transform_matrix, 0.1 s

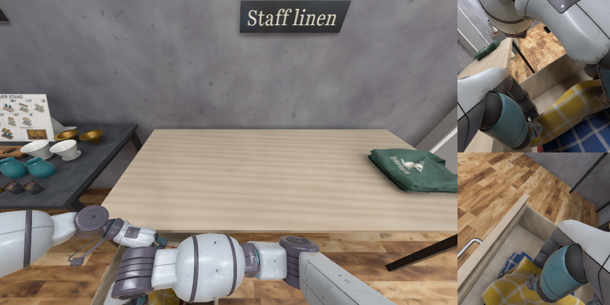R 266 276 785, -1 -20 -98, -1 98 -20, 0, tips 21 52 151, 25 73 154, 6 70 153. L 404 281 785, -1 -20 -98, -1 98 -20, 0, tips 23 -52 151, 28 -71 154, 7 -65 152. Base. Head 0 40. Camera 198 0 1457, 77 0 -64, 0 -100 0
right matrix: -1.000 -0.010 -0.009 0.266 -0.008 0.979 -0.204 0.276 0.010 -0.204 -0.979 0.785; gripper: 0.000; thumb: 0.021 0.052 0.151; index: 0.025 0.073 0.154; middle: 0.006 0.070 0.153
left matrix: -1.000 -0.009 -0.010 0.404 -0.007 0.980 -0.198 0.281 0.011 -0.198 -0.980 0.785; gripper: 0.000; thumb: 0.023 -0.052 0.151; index: 0.028 -0.071 0.154; middle: 0.007 -0.065 0.152
base: 0.000 0.000 0.000
head: 0.001 0.699

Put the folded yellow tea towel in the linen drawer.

right matrix: -1.000 -0.002 -0.010 0.265 0.000 0.977 -0.213 0.280 0.011 -0.213 -0.977 0.781; thumb: 0.026 0.083 0.136; index: 0.029 0.047 0.143; middle: 0.007 0.061 0.148
left matrix: -1.000 -0.010 -0.010 0.404 -0.008 0.980 -0.201 0.285 0.012 -0.200 -0.980 0.781; thumb: 0.026 -0.083 0.136; index: 0.029 -0.046 0.143; middle: 0.007 -0.058 0.148
